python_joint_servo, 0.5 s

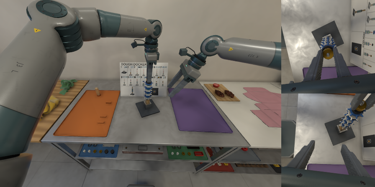R joints 111 49 -98 110 -65 69 -24, 571 -158 258, 6 42 -91, 99 -12 0, 74. L joints 118 4 -111 70 -58 83 154, 659 -38 277, 0 0 -100, 100 9 0, 28. Torso joints 704. Base. Head 1 40. Camera 141 0 589, 77 2 -64, 2 -100 0
right.servo_j([1.933, 0.854, -1.717, 1.922, -1.138, 1.206, -0.422])
right.gripper.move(0.074)
left.servo_j([2.058, 0.067, -1.943, 1.222, -1.005, 1.452, 2.688])
left.gripper.move(0.028)
torso.move(0.704)
base.move(0.000, 0.000, 0.000)
head.move(0.025, 0.692)

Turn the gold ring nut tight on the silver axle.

left.servo_j([1.995, 0.087, -1.827, 1.219, -1.107, 1.524, 1.907])
left.gripper.move(0.020)
head.move(0.028, 0.693)
